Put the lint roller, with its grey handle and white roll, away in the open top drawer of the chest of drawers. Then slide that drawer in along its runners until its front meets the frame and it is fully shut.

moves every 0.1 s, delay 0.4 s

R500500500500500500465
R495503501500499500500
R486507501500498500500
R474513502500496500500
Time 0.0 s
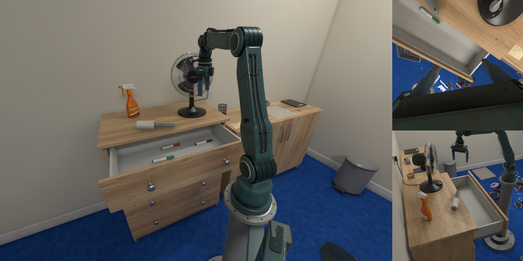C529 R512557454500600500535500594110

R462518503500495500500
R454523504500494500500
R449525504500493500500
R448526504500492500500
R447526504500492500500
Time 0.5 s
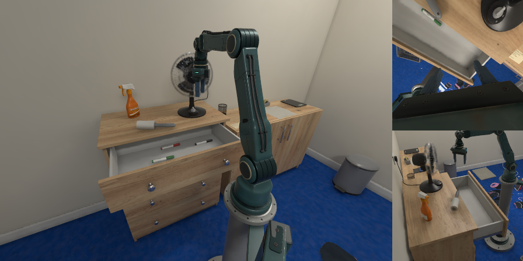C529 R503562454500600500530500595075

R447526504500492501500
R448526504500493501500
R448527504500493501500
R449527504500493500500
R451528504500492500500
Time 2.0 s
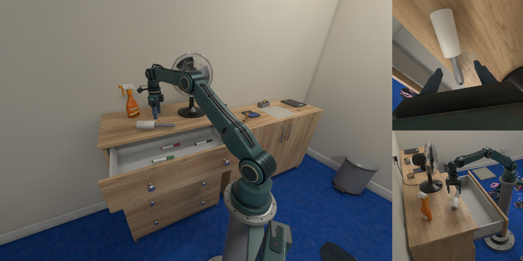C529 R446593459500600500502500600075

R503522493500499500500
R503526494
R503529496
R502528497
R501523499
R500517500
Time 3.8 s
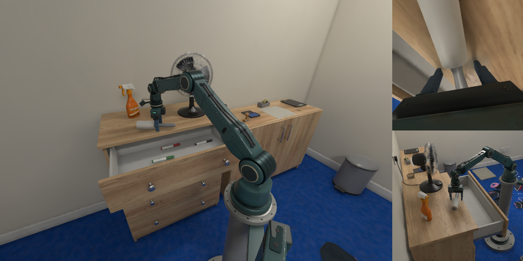C529 R447610457500600500501500600054

hold
R500494500
R500484499500499500500
R500473491500495500500
R499467476500489500500
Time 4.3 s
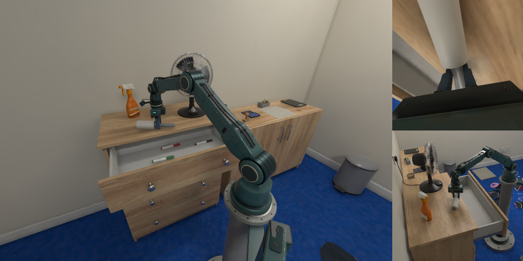C529 R447610456500600500501500600024

R499472459500485500500
R499483446500483500500
R499495440500484500500
R499499438500484500500
R499504442499484500500
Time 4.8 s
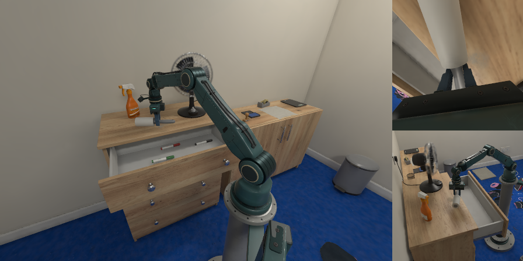C529 R447600451500600500492500600024

R499512448499485500500
R499519461499489501500
R500522478
R500517492
R500510499
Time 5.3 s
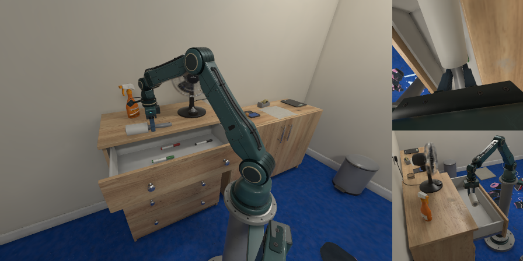C529 R446599422500600500465500594024

R500502500500500500500
hold
hold
R500510500
R500523500
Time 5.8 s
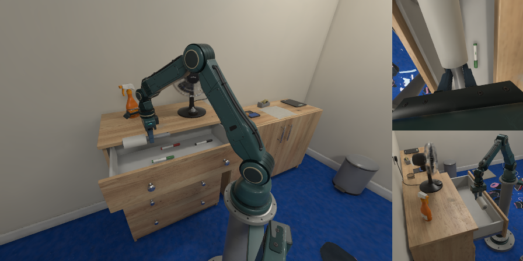C529 R446606414500600500458500591024

R500540500
R499551500
R500559500
R500561500
R500559500
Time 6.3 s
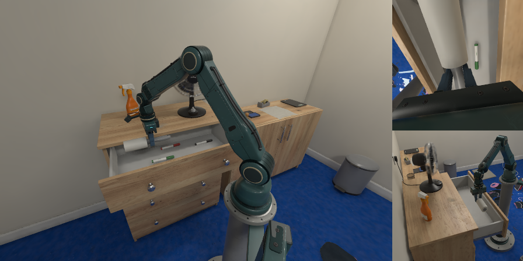C529 R446614414500600500458500591024

R500556500
R500545500
R500533500
R500523500
R500518500
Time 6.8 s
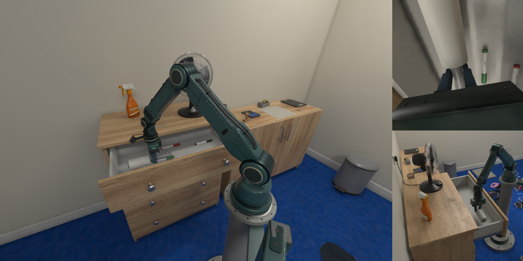C529 R446640414500600500458500591024

R500510500
R500504500
hold
hold
R500500500500500500526
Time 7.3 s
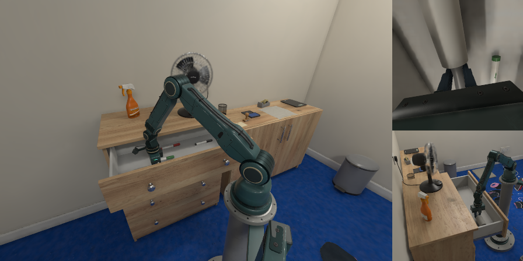C529 R446655414500600500458500591024

hold
hold
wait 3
R500495500
R500486500
R500472500
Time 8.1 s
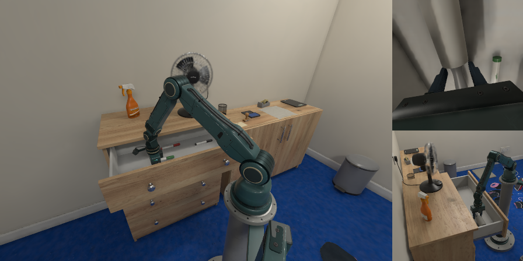C529 R446655414500600500458500591050

R500459500
R500448500
R500442500
R500439500501500500500
R499439500503500501500
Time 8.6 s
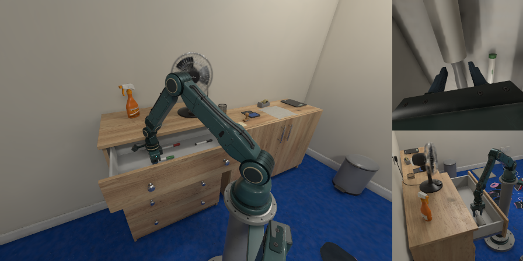C529 R446648414500600500458500591050

R499444491506500503500
R498454476510500504500
R498471459512500505500
R497486448512500505500
R497497443511500505500
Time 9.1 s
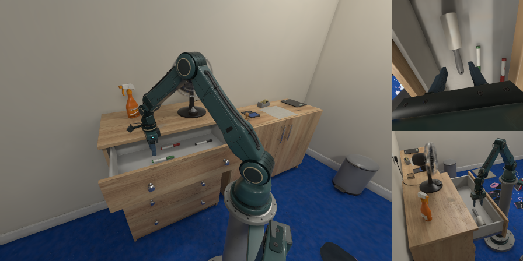C529 R446617413498600504458495591050

R497501441511500505500
R497501440511500505500
R497501441510500505500
R497504442510500505500
R497508442511500506500
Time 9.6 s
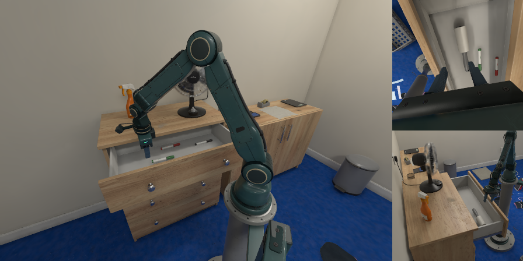C529 R444610389489597524459474588050

R497520452512500506500
R497537467513500506500
R497549485512500505500
R497554498511499505500
R495545509509499504500
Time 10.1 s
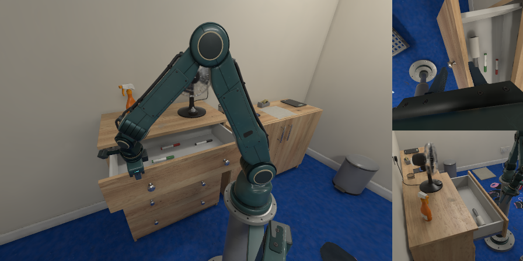C529 R443613362481589541463454581050

R492529518505500503500
R489513523
R488504524
R487501527
R484500534
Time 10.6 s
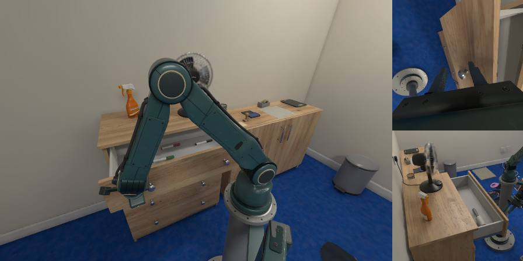C529 R441634361474579556467439572050

R477501548
R474501554
R473501557
R473501556
R472501557
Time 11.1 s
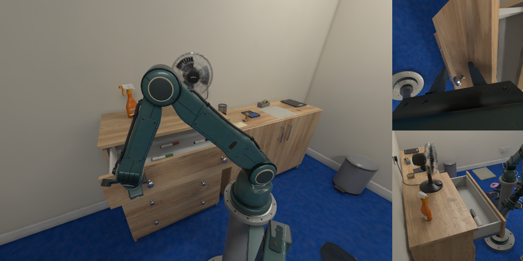C528 R434635375475579556467439572049

R472501557
R473501555
R475501550
R479500542
R484500532
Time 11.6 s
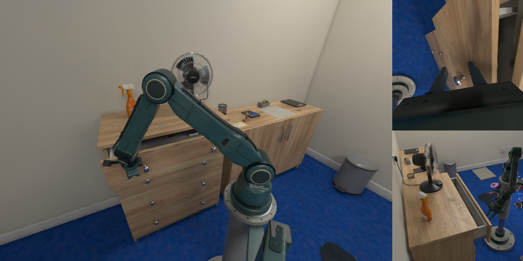C528 R422635401475579556467439572049

R488500523
R490500518
R491501517
R491501516
R492500514
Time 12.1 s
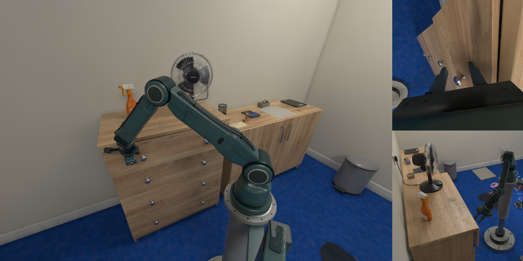C529 R414635419475579556467439572049

hold
R500500501500500500500
hold
hold
hold
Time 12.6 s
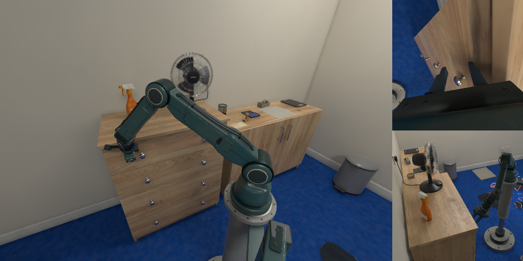C529 R412635423475579556467439572049

hold
R505500490500500500540
R511499477500500500540
R517494461500500500540
R521488454500500500540
R523479451500500500540
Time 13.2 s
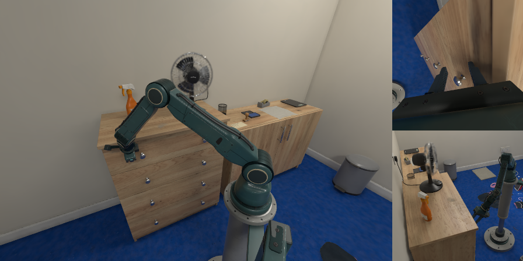C529 R413635422474579556467438572050

R521473455499500499526
R516473465
R511480476
R506489487500500500500
R503496495
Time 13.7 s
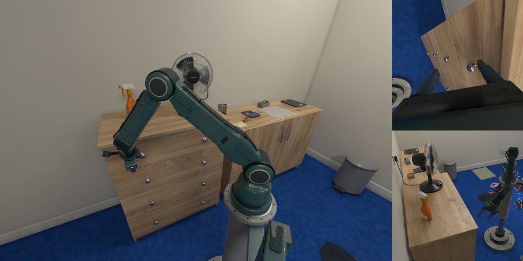C529 R421630403474578556467438571090

hold
hold
hold
hold
hold
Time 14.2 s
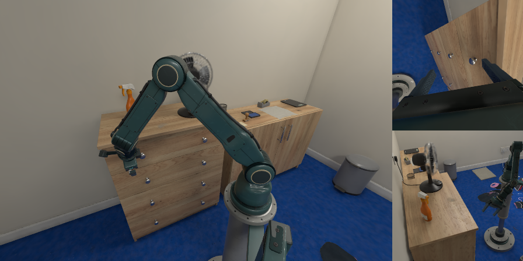C529 R425623394474579556467439572110

hold
hold
hold
hold
hold
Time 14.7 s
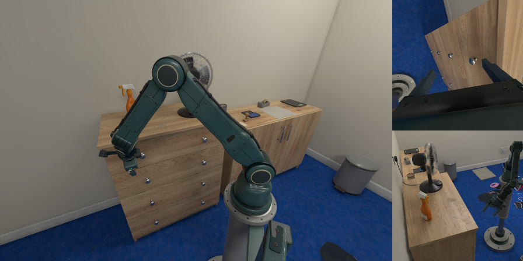C529 R425623394474579556467439572110

hold
hold
hold
hold
hold
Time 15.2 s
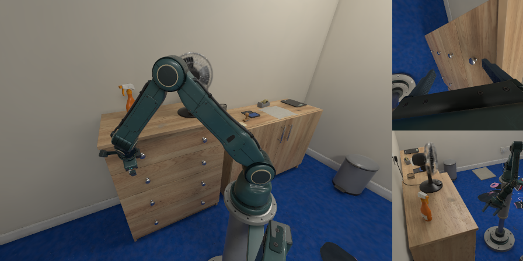C529 R425623394474579556467439572110

done
